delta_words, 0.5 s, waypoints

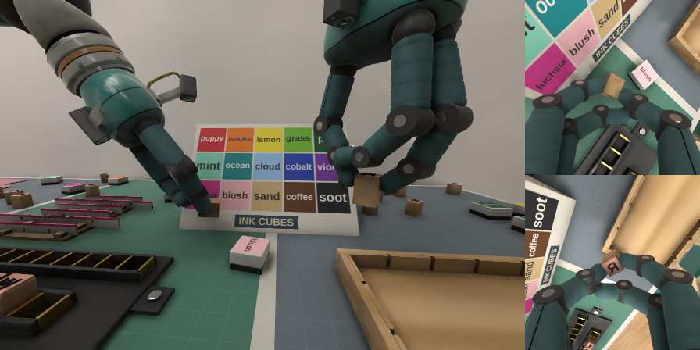R 83 28 154, -1 100 0, 41 0 -91, 0, tips 0 -14 145, 12 15 146, -12 -11 127. L -75 72 212, 53 85 7, 50 -24 -83, 0, tips 0 14 146, 12 -15 147, -12 11 127. Base. Camera 128, 0 19 98, 100 0 0

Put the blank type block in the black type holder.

R right 0t500509496i500491497m500498500 L left 16 up 28 away 5 tipnear 14 ccw 44 tipleft 24 open 1t500490496i500509497m500502499 B500500500
